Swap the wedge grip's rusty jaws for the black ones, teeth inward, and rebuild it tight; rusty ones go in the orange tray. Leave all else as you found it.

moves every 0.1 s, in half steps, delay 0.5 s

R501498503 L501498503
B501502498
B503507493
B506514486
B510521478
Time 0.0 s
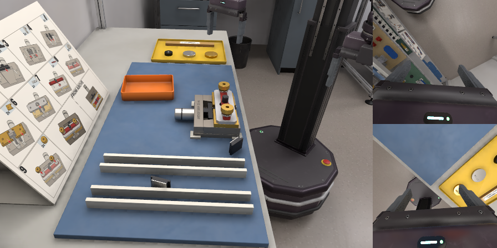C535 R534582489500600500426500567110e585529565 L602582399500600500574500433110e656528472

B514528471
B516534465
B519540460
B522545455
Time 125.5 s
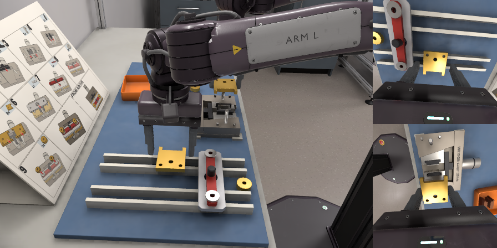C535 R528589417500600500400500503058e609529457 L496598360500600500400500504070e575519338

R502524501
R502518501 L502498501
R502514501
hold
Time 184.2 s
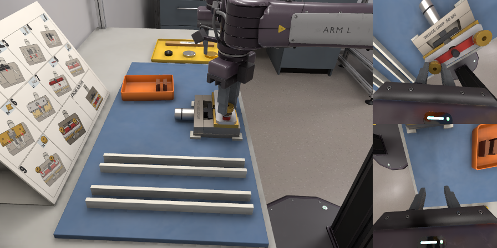C535 R524584460500600500400500505042e612529457 L527590391500600500581500559027e595528350

hold
L501492498500500500511
hold
hold
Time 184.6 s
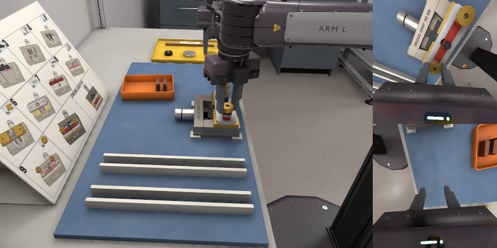C535 R524584460500600500400500505042e612529457 L527590391500600500594500535027e594528349

hold
hold
L503500499500498500500
L501500498500494500500
L500502500500474500500
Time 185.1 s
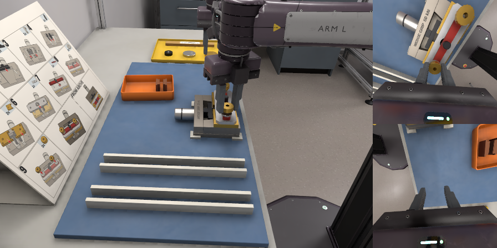C535 R524584460500600500400500505042e612529457 L527590391500600500594500534028e594527349

L502504501500446500500
L504502500500418500500
L504500500500396500500
L503498499499386502500
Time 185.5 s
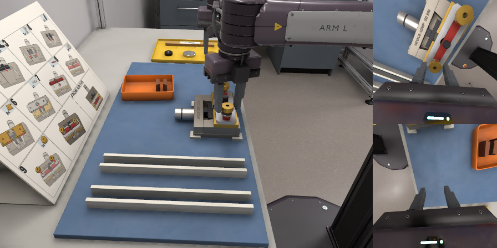C535 R525584460500600500400500505042e612529457 L527589391500600500594500534038e594527350

L503498499499384502500
L501500498499386502500
L501500498500388500500
L503498499502386501500
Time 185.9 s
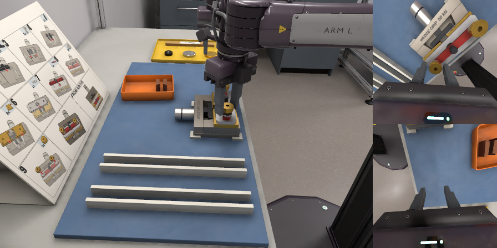C535 R524584460500600500400500505042e612529457 L527590391501600500566500575038e599528351

L502498501499386502500
L503500499499386502500
L501498498499386502500
L503498499500386500500
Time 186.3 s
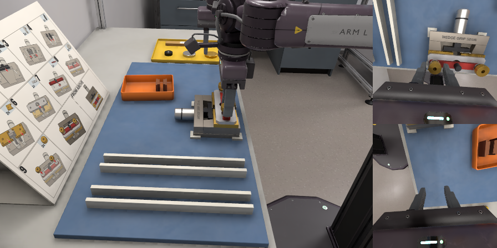C535 R524584460500600500400500505042e612529457 L527590391500600500482500598038e604529350

L503498499500386500500
L502498501500386500500
L502498501500386500500
L500500500500384500500
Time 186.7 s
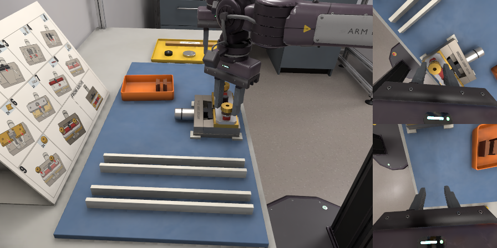C535 R524584460500600500400500505042e612529457 L527590391500600500412500548038e607529350

L501500498500386500500
L503498499500386500500
L503498499500386500500e482498516
L503498499500386500500
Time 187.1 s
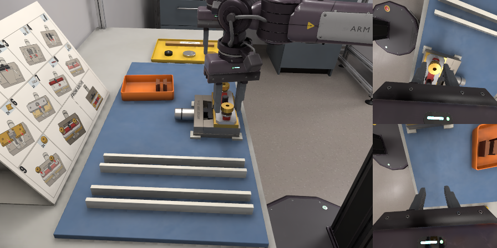C535 R524584460500600500400500505042e612529457 L527590391500600500408500462038e608529350

L503498499500384500500
L503500499500386500500
L501500498498386499500
L500498500500386500500
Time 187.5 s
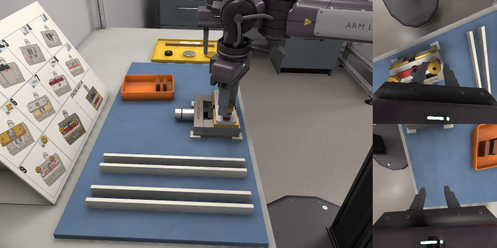C535 R524584460500600500400500505042e612529457 L527590391500600500472500404038e606529353

L503498499500386500500e488496519
L503498499500386500500e492498503
L502498496500390500500e496500498
L503498497500408500500e497498501
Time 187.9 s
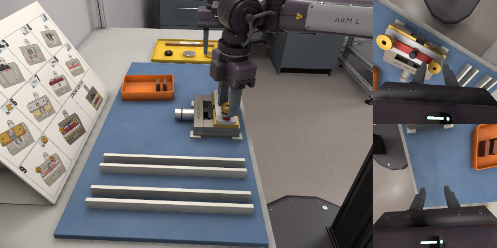C535 R524584460500600500400500505042e612529457 L527590391500600501557501418038e602528357

L503500499500432500462e497498503
L502500501500464500500
L503498499500490500500
hold
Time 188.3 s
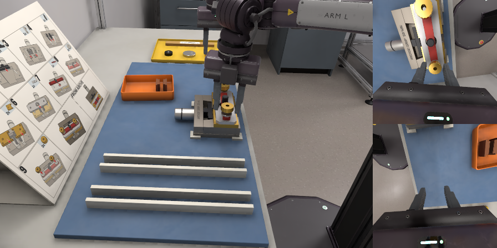C535 R524584460500600500400500505042e612530457 L527590391500600500600500493038e601528359

hold
hold
L501498498500504500500
L501498498500526500500
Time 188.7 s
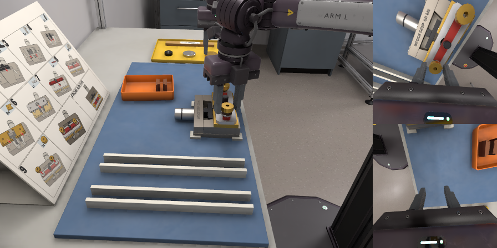C535 R524584460500600500400500505042e612530457 L527590391500600500594500534037e601528359

L501498498500554500500
L501498498500584500500
L501498498500606500500
L501498498500614500500
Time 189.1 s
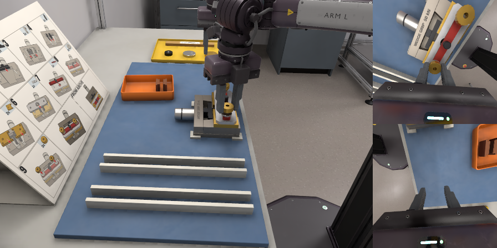C535 R524584460500600500400500505042e612530457 L527590391500600500594500533027e601528359

L501498498500616500500
L501498498500616500500
L501498498500616500500
L501498498500616500500
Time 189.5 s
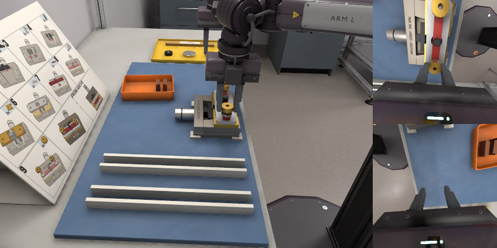C535 R524584460500600500400500505042e612530457 L527590391500600500597500474027e603529355

L501498498500616500500
L501498498500616500500
L501498498500616500500
L501498498500616500500
